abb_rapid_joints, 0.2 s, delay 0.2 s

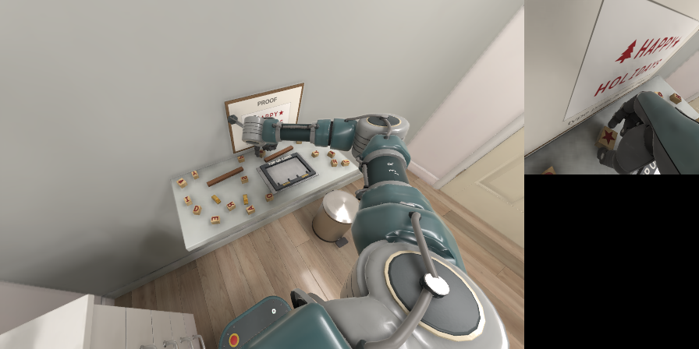R joints 79 55 -93 96 43 -84 116, 608 -311 875, 16 7 -98, 44 -90 1, 18, tips 15 23 125, 15 70 126, 6 43 74, -10 40 66, -22 39 60. Torso joints 667. Camera 121 -42 1384, 56 -31 -77, -49 -87 0
MoveAbsJ [79.4,54.5,-92.7,96.1,43.3,-84.0,115.7], vmax, fine, tool0;
g_MoveTo 18.4;
Set_thumb [14.7,23.4,124.6];
Set_index [15.0,70.4,125.6];
Set_middle [6.1,43.1,74.4];
Set_ring [-9.7,40.4,66.1];
Set_little [-21.5,39.0,59.8];
Set_torso [666.8];

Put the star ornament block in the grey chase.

MoveAbsJ [79.2,54.5,-92.7,96.1,43.2,-83.9,115.8], vmax, fine, tool0;
g_MoveTo 15.8;
Set_thumb [14.7,26.4,124.6];
Set_index [15.0,68.4,125.6];
Set_middle [6.0,43.1,74.5];
Set_ring [-9.7,40.5,66.2];
Set_little [-21.4,39.0,59.9];
